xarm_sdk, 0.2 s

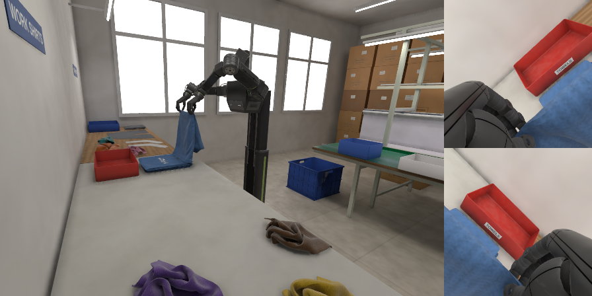R 475 -229 382, 0 0 -100, 100 3 0, 2, tips 14 34 103, 18 49 106, 3 48 105, -11 44 103, -24 44 92. L 476 -21 383, 1 1 -100, -100 -3 -1, 2, tips 16 -34 103, 18 -49 106, 3 -47 105, -11 -43 103, -23 -44 92. Base. Camera 1061 1385 514, -50 -83 -24, -86 51 3
right.set_servo_cartesian([474.8, -228.6, 382.3, 180.0, 0.0, 91.9])
right.set_gripper_position(18)
right.move_thumb(13.5, 34.4, 102.9)
right.move_index(18.2, 49.3, 105.6)
right.move_middle(2.9, 48.0, 105.3)
right.move_ring(-11.2, 43.8, 103.0)
right.move_little(-23.6, 43.7, 91.8)
left.set_servo_cartesian([475.8, -20.7, 382.7, -179.5, 0.3, -88.6])
left.set_gripper_position(22)
left.move_thumb(16.5, -33.6, 103.0)
left.move_index(17.6, -49.5, 105.6)
left.move_middle(3.1, -47.1, 105.0)
left.move_ring(-10.8, -42.5, 102.5)
left.move_little(-23.5, -43.9, 92.1)
base.move(0.0, 0.0, 0.0)

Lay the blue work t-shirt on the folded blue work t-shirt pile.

right.set_servo_cartesian([478.7, -226.9, 381.3, 180.2, 0.1, 91.8])
right.set_gripper_position(0)
right.move_thumb(14.9, 50.1, 96.1)
right.move_index(17.1, 37.2, 101.0)
right.move_middle(3.5, 43.2, 102.8)
right.move_ring(-10.8, 42.7, 102.2)
right.move_little(-23.5, 43.6, 91.8)
left.set_servo_cartesian([479.6, -18.9, 381.4, -179.6, 0.2, -88.6])
left.set_gripper_position(0)
left.move_thumb(15.4, -49.9, 95.9)
left.move_index(16.9, -36.3, 100.5)
left.move_middle(3.7, -41.6, 102.1)
left.move_ring(-10.8, -42.4, 102.5)
left.move_little(-23.4, -44.4, 92.2)
base.move(0.6, 0.1, 0.1)
